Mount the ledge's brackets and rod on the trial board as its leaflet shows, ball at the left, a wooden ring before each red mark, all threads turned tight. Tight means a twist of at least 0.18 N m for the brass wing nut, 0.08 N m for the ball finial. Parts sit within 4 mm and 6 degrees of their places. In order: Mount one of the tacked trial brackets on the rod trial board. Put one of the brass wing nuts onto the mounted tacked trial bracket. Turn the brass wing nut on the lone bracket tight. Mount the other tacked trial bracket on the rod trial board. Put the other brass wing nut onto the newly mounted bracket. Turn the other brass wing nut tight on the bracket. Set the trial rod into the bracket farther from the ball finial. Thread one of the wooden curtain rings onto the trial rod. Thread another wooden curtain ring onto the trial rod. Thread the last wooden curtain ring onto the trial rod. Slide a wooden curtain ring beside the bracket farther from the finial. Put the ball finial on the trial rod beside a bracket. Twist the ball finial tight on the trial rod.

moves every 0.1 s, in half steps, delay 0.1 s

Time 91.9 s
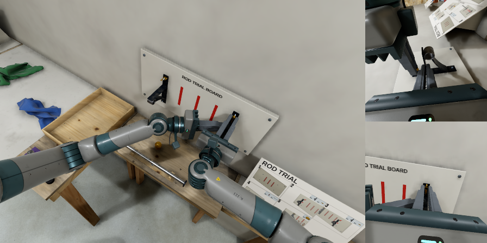C552 R566644368552501585585500448013e589626251 L564655365600499504501600500004e420679334

R507498511507500511500
R504498508514500521500
R502498504521500532500
R503498505524500540500
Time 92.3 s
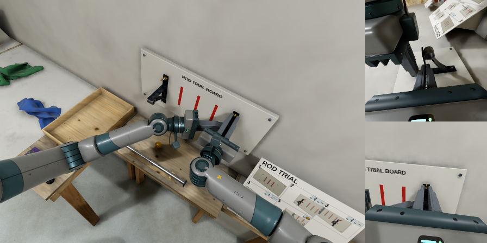C552 R567644369552501585585508448012e589626252 L564655365600499504501600500004e420679334

R503498505526500541500
R503498505526500544500
R503498505526500541500
R503498505524500537500
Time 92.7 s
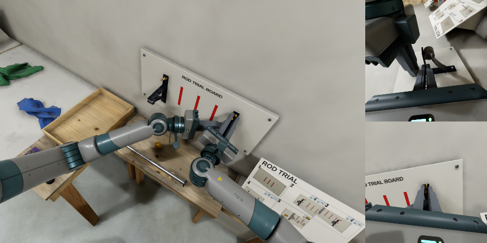C552 R567644369552501585580534451013e588632250 L565655365600499504501600500004e420679334

R503498505517500529500e494520495
R502498504511500519500
R502498501505500509500
R498498499
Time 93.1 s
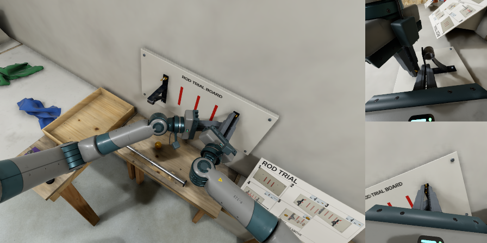C552 R567644370552501586573551455012e588636248 L565655365600499504501600500004e420679334

R497498497
R497498495
hold
hold
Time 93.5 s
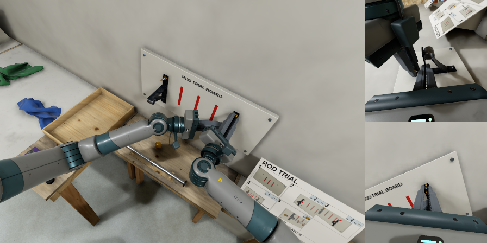C552 R567644370552501586573552455012e588636248 L564655365600499504501600500004e420679335

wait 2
R497498497 L499496502501500498512
R500496500506502505500
R500496500524502534500
R500496500545502569500e479556488
